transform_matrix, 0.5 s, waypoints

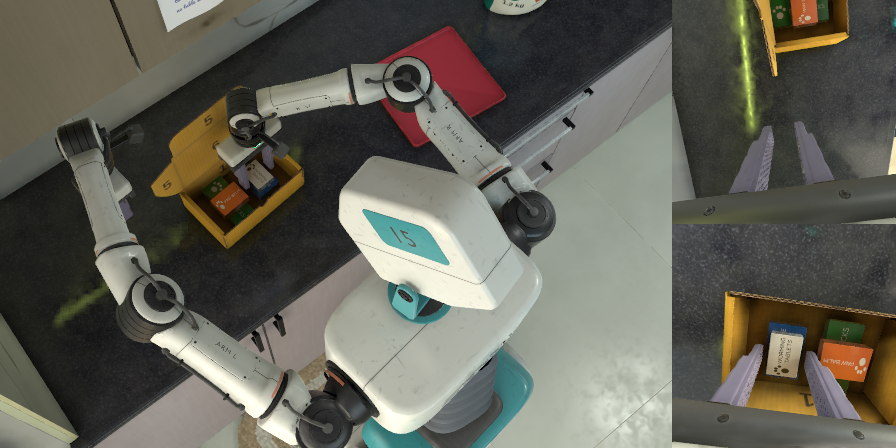R 550 -52 46, 0 0 -100, 1 100 0, 57. L 615 219 191, 0 1 -100, -100 1 0, 30. Base. Camera -130 371 1619, 28 -27 -92, -70 -71 0
right matrix: -1.000 0.015 0.001 0.550 0.015 1.000 0.001 -0.052 -0.001 0.001 -1.000 0.046; gripper: 0.057
left matrix: -0.008 -1.000 0.004 0.615 -1.000 0.008 0.006 0.219 -0.006 -0.004 -1.000 0.191; gripper: 0.030
base: 0.000 0.000 0.000

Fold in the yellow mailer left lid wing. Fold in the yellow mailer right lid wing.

right matrix: -1.000 0.023 0.000 0.546 0.023 1.000 0.000 -0.058 0.000 0.000 -1.000 0.099; gripper: 0.054
left matrix: -0.009 -1.000 0.004 0.614 -1.000 0.009 0.006 0.219 -0.006 -0.004 -1.000 0.191
